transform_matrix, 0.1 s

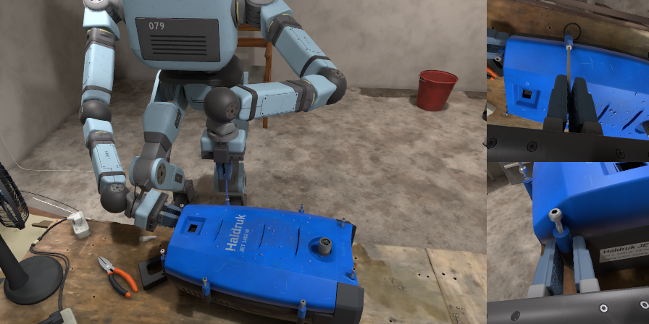R 708 126 101, 6 96 -27, 100 -6 0, 15. L 681 247 245, 0 0 -100, -1 100 0, 7. Camera 1342 374 742, -81 -10 -57, -12 99 -1
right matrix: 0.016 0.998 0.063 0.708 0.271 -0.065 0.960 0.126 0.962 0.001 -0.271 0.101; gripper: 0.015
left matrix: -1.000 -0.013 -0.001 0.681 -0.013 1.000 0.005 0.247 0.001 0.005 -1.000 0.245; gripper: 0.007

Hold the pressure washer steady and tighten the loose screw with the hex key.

right matrix: 0.014 0.998 0.063 0.708 0.271 -0.065 0.960 0.126 0.962 0.003 -0.271 0.101; gripper: 0.000
left matrix: -1.000 -0.008 0.003 0.681 -0.008 1.000 0.003 0.248 -0.003 0.003 -1.000 0.245; gripper: 0.000
